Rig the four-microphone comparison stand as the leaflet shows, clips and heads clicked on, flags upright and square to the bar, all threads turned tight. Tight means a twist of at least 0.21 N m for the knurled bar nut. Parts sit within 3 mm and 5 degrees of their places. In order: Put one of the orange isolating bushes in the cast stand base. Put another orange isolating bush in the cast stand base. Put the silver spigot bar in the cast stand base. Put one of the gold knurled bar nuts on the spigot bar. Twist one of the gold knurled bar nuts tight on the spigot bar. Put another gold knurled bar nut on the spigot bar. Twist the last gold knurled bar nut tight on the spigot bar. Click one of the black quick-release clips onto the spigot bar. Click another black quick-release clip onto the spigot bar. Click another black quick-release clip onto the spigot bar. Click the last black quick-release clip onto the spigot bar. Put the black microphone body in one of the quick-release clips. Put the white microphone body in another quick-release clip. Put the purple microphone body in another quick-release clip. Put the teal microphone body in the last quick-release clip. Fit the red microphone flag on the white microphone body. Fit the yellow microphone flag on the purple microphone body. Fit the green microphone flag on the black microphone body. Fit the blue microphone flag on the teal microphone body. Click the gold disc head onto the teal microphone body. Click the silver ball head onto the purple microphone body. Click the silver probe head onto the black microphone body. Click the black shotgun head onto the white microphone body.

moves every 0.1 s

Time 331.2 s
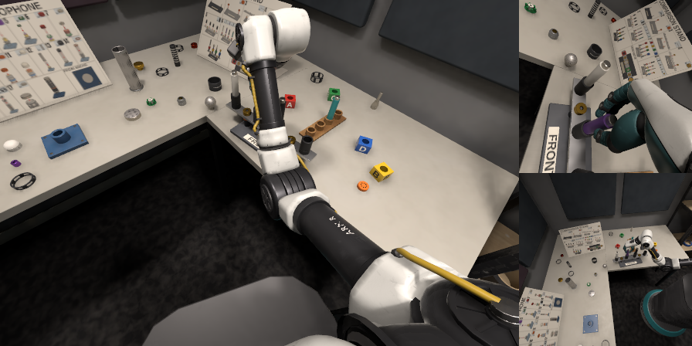C555 R501593388501600501465500593017t514528625i525559626m506562625r490543556l478542550e516596307 E482548

Rt500490500i501514499m500511500r500499502l500499501
Rt501488499i499516499m500512500r500497503l501498505
Rt501494500i499511500m500508500r500499505l500498504
Ri499503500r500499503l501498506
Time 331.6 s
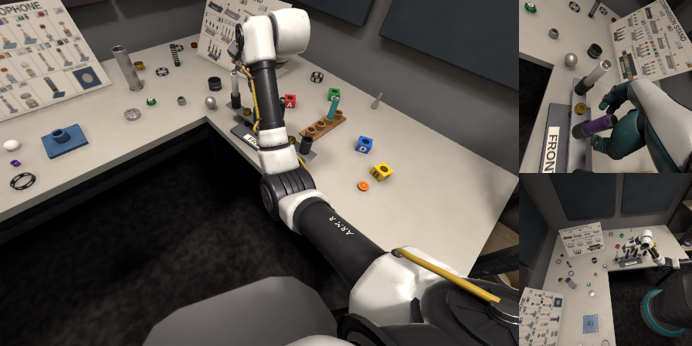C555 R501594388501600501465500593041t515518624i524574625m506573625r490541560l478540554e516597306 E482548

Rt500502500r500501505
Rr500499505l501500504
Rr500499505l500500502
Rl500500502
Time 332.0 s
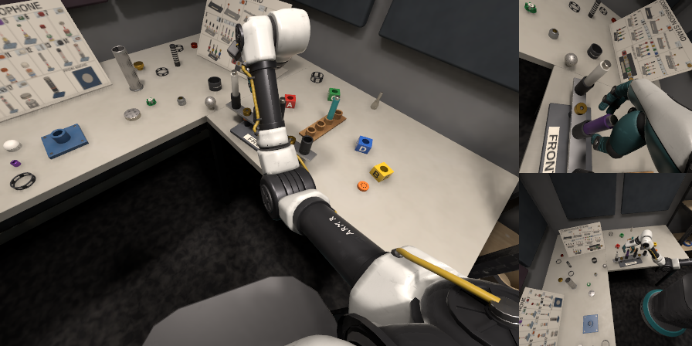C555 R501594388501600501465500593038t515520624i524573625m506573625r490540565l479539559e516597306 E482548

R500492498
R500481498
R501471499
R502466500
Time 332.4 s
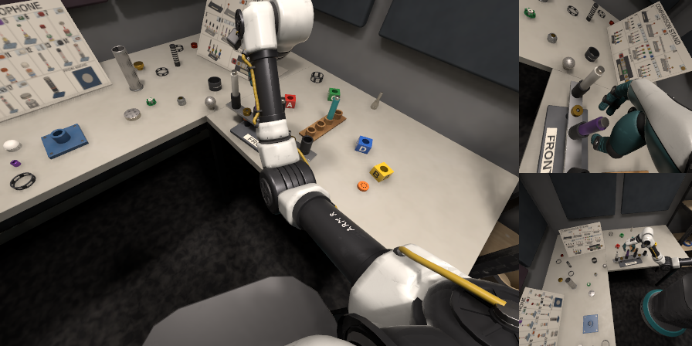C555 R502587388501600501464500593038t515520624i524573625m506573625r490540566l478539560e516594308 E482548

R512473502500501500500
R528487506500503500500
R543503510500505500500
R551510513500506500500
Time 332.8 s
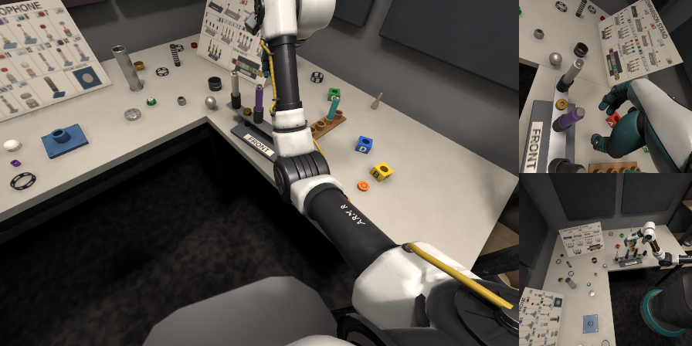C555 R513584391501600500469500595038t515520624i524573625m506573625r490540566l478539560e523590313 E482548

R553512513500506500500
R553511513500506500500
R552512512500506500500
R553512513500506500500
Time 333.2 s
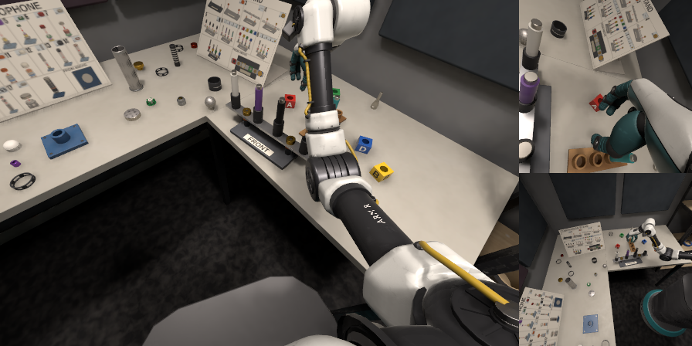C555 R534589396500600500476500597038t515520624i524573625m506573625r490540566l478539560e539592314 E482548

R553513513500506500500
R553512513500506500500
R552511513501506500500
R552511513501506500500
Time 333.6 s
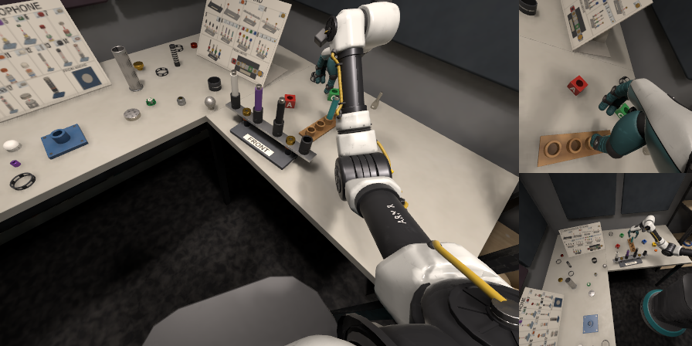C555 R554594402500600500484500599038t515520624i524573625m506573625r490540566l478539560e554591313 E482548

R546510511501506500500
R536507508
R521504504500503500500
R510501501
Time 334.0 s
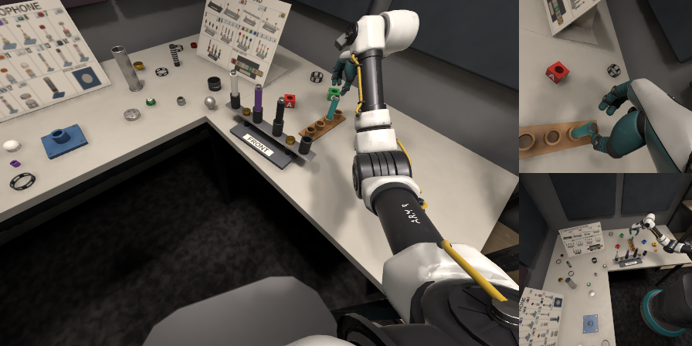C555 R566597405500600499489500599038t515520624i524573625m506573625r490540566l478539560e563589313 E482548

hold
hold
hold
R499507498501500499500
R499517498
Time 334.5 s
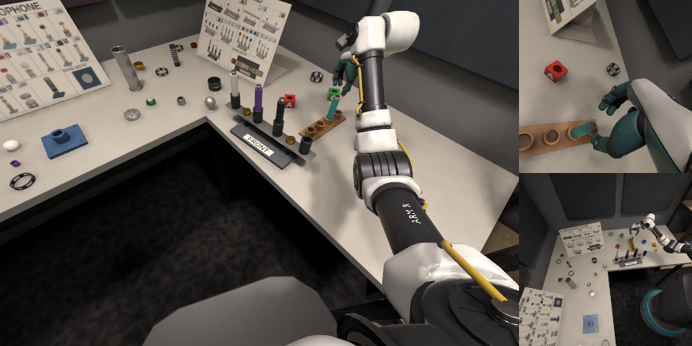C555 R567598405500600500489500599038t515520624i524573625m506573625r490540566l478539560e563589312 E482548

R499525498
R499524499
R499524499
R499520499
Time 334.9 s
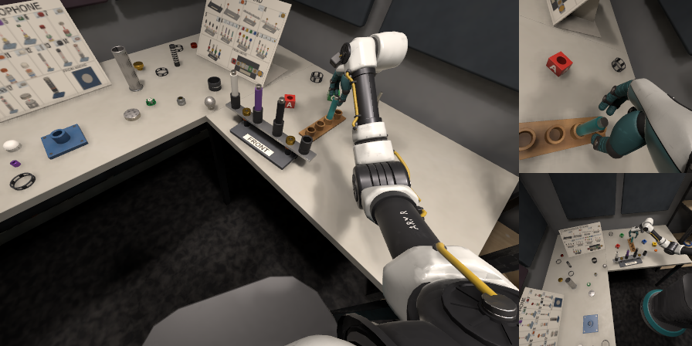C555 R567608405501600500489500599038t515520624i524573625m506573625r490540566l478539560e564594309 E482548

R499512498
hold
hold
hold
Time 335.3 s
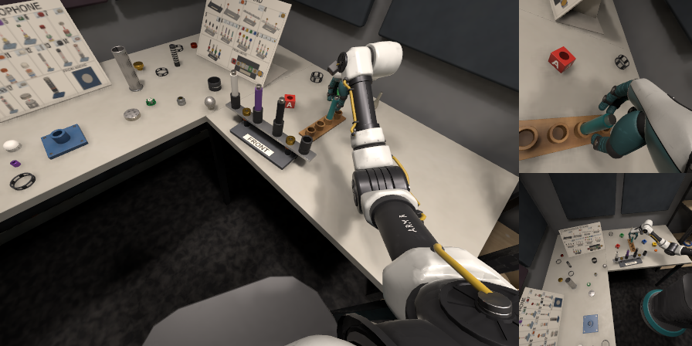C555 R567612405501600500489500599038t515520624i524573625m506573625r490540566l478539560e564596308 E482548

hold
R500498499t500504500i500495500m500495500
hold
Rt500504500i500495500m500495500
Rt500504500i500494500m500495500
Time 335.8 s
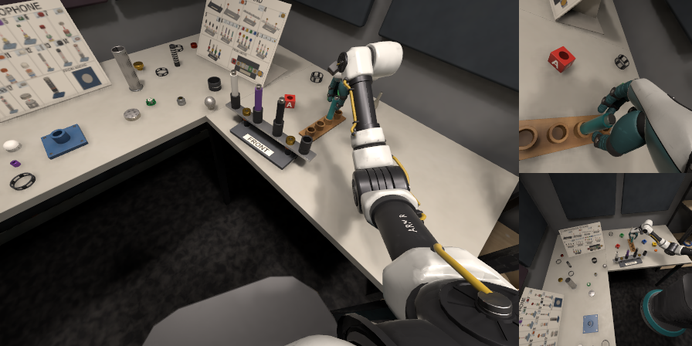C555 R567612405501600500489500599029t515524624i524568625m506568625r490540566l478539560e564595308 E482548

Ri500495500m500495500
Rt500504500i500494500m500495500
Rt500504500i500494500m500495500
Rt500504500i500494500m500495500
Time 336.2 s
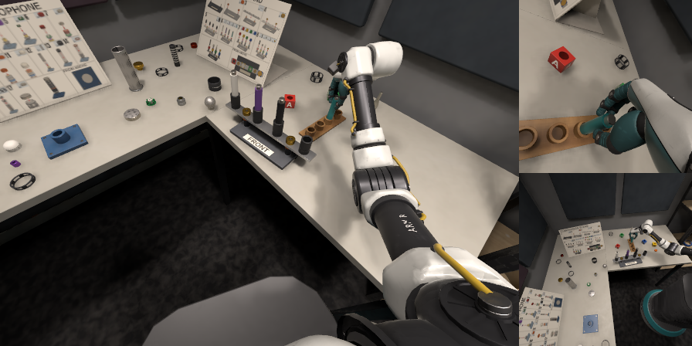C555 R567612405501600500489500599018t515528624i524561626m506562625r490540566l478539560e564595308 E482548

Rt500504500i500494500m500495500
Rt500499500i500499500m500495500
Rt500505499i499497499m500498499
Rt501512497i498494498m500496498r500500498l501500498
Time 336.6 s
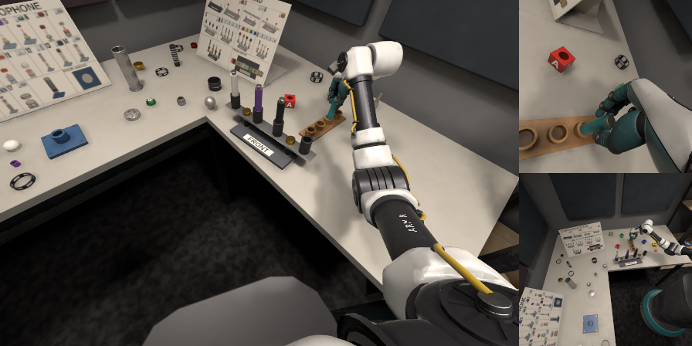C555 R567612405501600500489500599017t515528625i524559626m506559626r490540566l478539560e564595308 E482548

Rt502518495i498492497m500495497r500500497
Rt501513496i499494497m500496497l501500497
Ri499493497m499495497r500500497l501500497
R499495499t501512497r500500497
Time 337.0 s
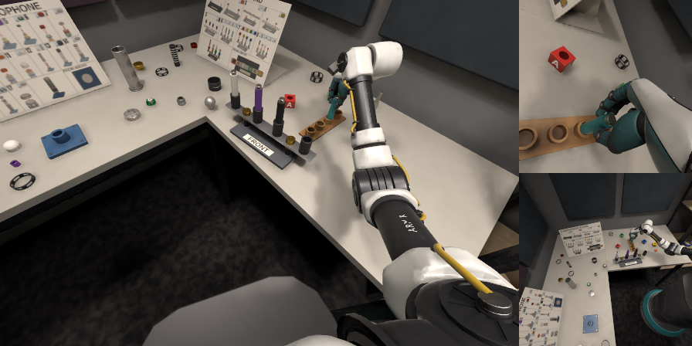C555 R567612405501600500489500599015t515530624i524559625m506560625r490540563l479539556e564595308 E482548

R499492499r500500497l501500498
R499484499t501513497m500494498r500500497l500500498
R499477498i498492498l500500498
R499469498t501513496r500501497l500500498
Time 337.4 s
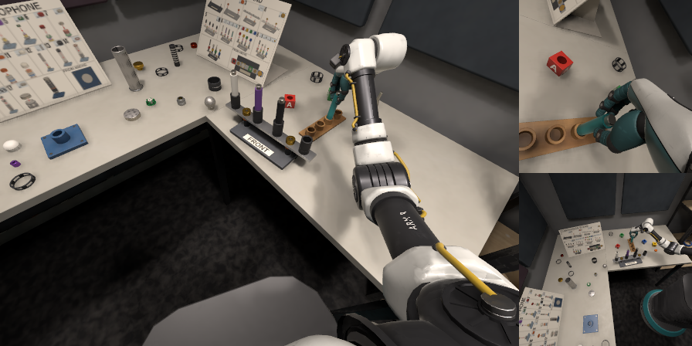C555 R567607405501600500489500599015t515530624i524559626m506560625r490540559l479539554e564594309 E482548

R498465496500499500500t501515495i498491497m500493497l500501498
R492466486500494500500t502516495i498490497
R485471474500489500500m500492496r499501498l500501499
R478476463500484500500l500501499
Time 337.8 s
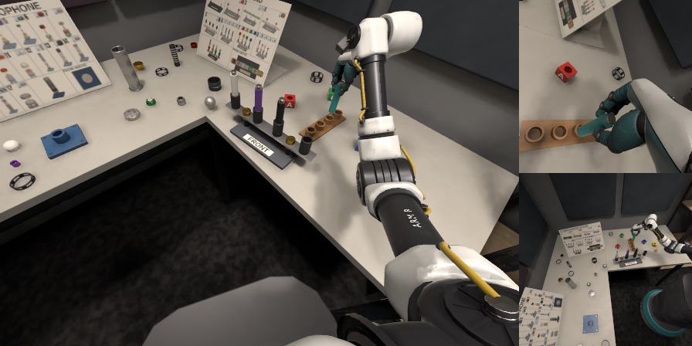C555 R563595399501600501480499598014t515530624i524559626m506559625r490541557l479540552e565591310 E482548

R474478458500481500500r500501499
R471479455500480500500
R471480454499479500500t501516495m499493497r500502499l500501499
R471480453499479500500
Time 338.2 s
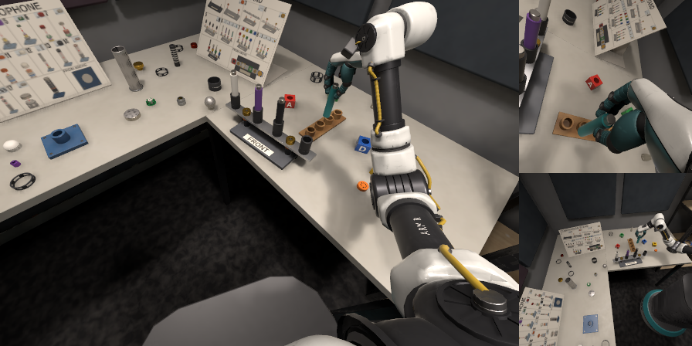C555 R553588383501600501456499590014t515530624i524559626m506559625r490542556l478541551e572594305 E482548

R471480453499479500500
R471480454499479501500
R471480454499479501500
R471481454499479501500
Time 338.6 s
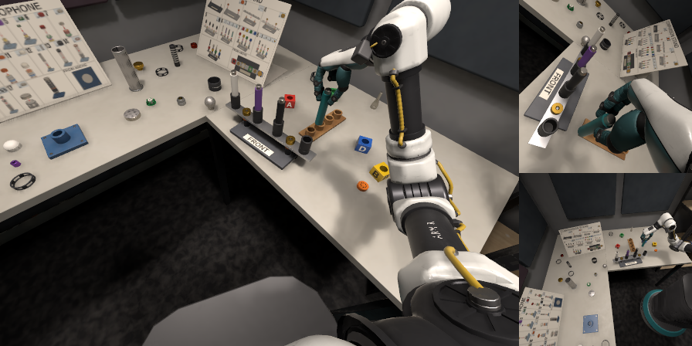C555 R542581366501600502433499575014t515530624i524559626m506559625r490543556l478542551e580593302 E482548

R473485457499481500500
R480498469499486500500
R489510483
R495512493499497501500
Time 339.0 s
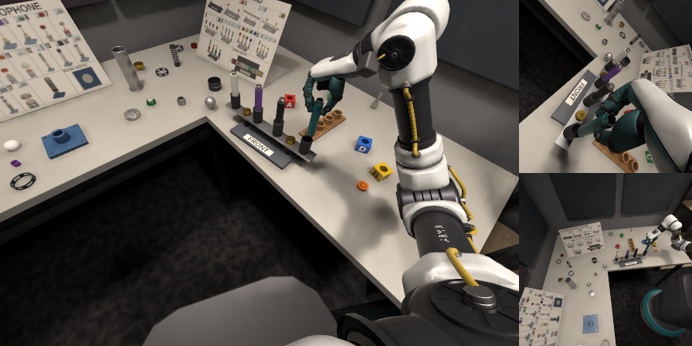C555 R536582356501600501423500563014t515530624i524559626m506559625r490543556l478542551e584593299 E482548

hold
R499499499
hold
hold
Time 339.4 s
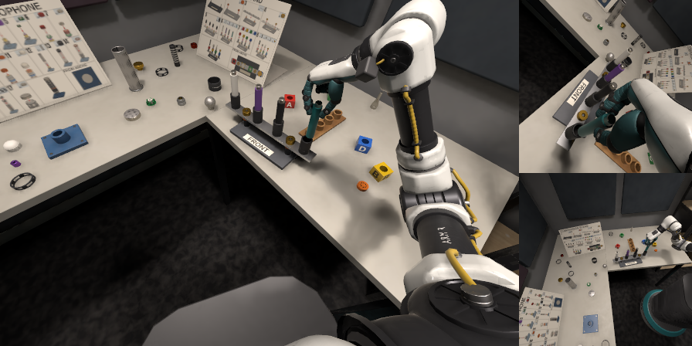C555 R536582356500600501422500563014t515530624i524559626m506559625r490543556l478542551e586593298 E482548

R498500500498500502500
R498501500497500503500
R498500500497500503500
hold
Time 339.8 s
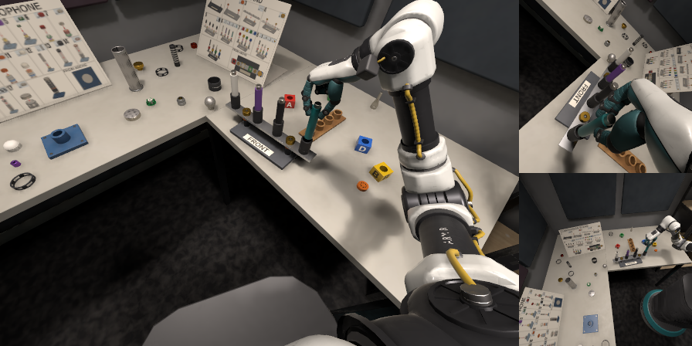C555 R535583356497600498422499563014t515530624i524559626m506559625r490543556l478542551e586593297 E482548

hold
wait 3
R499499499
R499500499
R499502499
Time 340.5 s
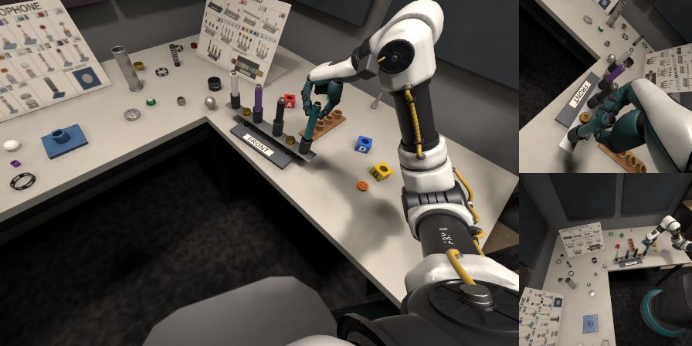C555 R535583356497600498422499563014t515530624i524559626m506559625r490543556l478542551e586593297 E482548

R499502499
R499503499
R499504499
R499508499
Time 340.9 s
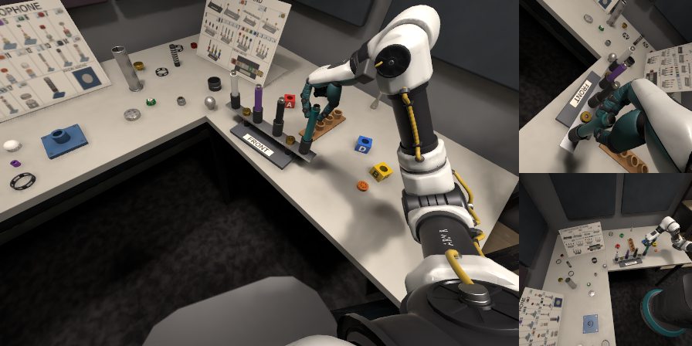C555 R535585356497600498422499563014t515530624i524559626m506559625r490543556l478542551e587594296 E482548

R499511499
R499512498
R499512498
R499509499
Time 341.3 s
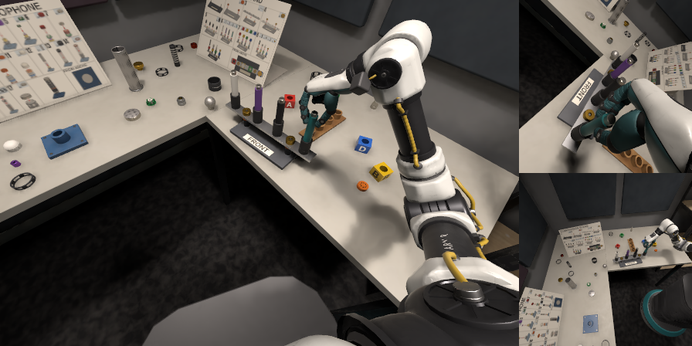C555 R535590356497600498422499563014t515530624i524559626m506559625r490543556l478542551e588595293 E482548

R499506499t500516495i498490496m500494498
R499503499
R499502499
hold
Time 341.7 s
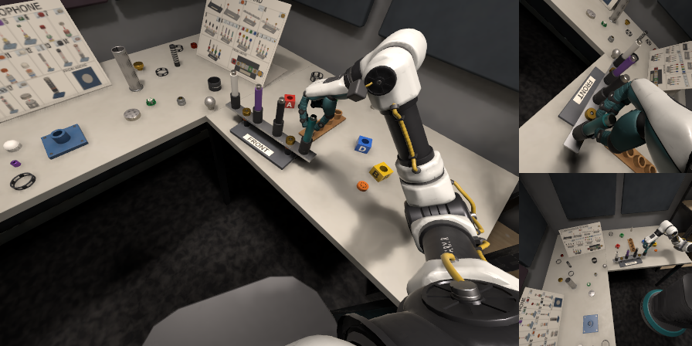C555 R535593356497600498422499563014t514530624i524559626m506560625r490543556l478542551e589596292 E482548

hold
Rt501512497i499493498m500494498
Rt500504499i500498499m500498499
Rt500499500i500501500m500501500
Rt500497500i500503500m500503500
Rt500495500i500505500m500505500
R499499499t501483499i501520499m500518499r500498504l500498504
